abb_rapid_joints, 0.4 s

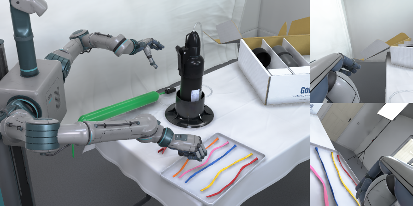R joints 126 47 48 103 32 45 -107, 681 -171 72, 43 3 -90, 90 6 43, 0, tips 22 45 80, 18 50 119, 6 36 87, -9 31 78, -20 32 71. L joints 160 93 39 139 -18 136 -116, 465 406 167, 60 22 -77, -13 -92 -37, 93, tips 15 10 122, 21 -104 119, 4 -105 123, -12 -106 119, -28 -101 99. Torso joints 568. Camera 693 -1348 1007, -12 85 -52, 99 14 1
T_ROB_R: MoveAbsJ [126.5,46.8,48.0,103.5,31.8,44.8,-107.4], vmax, fine, tool0;
T_ROB_R: g_MoveTo 0.0;
T_ROB_R: Set_thumb [21.7,44.7,79.9];
T_ROB_R: Set_index [17.8,49.8,119.3];
T_ROB_R: Set_middle [5.9,36.2,86.6];
T_ROB_R: Set_ring [-8.7,31.4,78.0];
T_ROB_R: Set_little [-19.9,32.4,71.1];
T_ROB_L: MoveAbsJ [160.0,93.4,39.4,139.4,-18.2,136.0,-115.6], vmax, fine, tool0;
T_ROB_L: g_MoveTo 93.1;
T_ROB_L: Set_thumb [14.6,10.1,121.9];
T_ROB_L: Set_index [21.1,-103.7,118.9];
T_ROB_L: Set_middle [3.8,-105.2,122.7];
T_ROB_L: Set_ring [-12.5,-105.9,119.3];
T_ROB_L: Set_little [-28.1,-101.2,98.6];
Set_torso [568.0];

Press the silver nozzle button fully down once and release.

T_ROB_R: MoveAbsJ [120.4,40.6,49.5,100.1,25.5,46.6,-100.2], vmax, fine, tool0;
T_ROB_R: Set_thumb [21.3,44.6,80.0];
T_ROB_R: Set_index [17.8,49.1,119.3];
T_ROB_R: Set_middle [6.0,35.8,87.2];
T_ROB_R: Set_ring [-9.2,31.7,78.2];
T_ROB_R: Set_little [-19.2,32.0,71.9];
T_ROB_L: Set_thumb [14.7,10.0,121.9];
T_ROB_L: Set_index [21.2,-103.7,118.5];
T_ROB_L: Set_middle [3.8,-104.6,122.6];
T_ROB_L: Set_little [-28.0,-101.2,98.2];
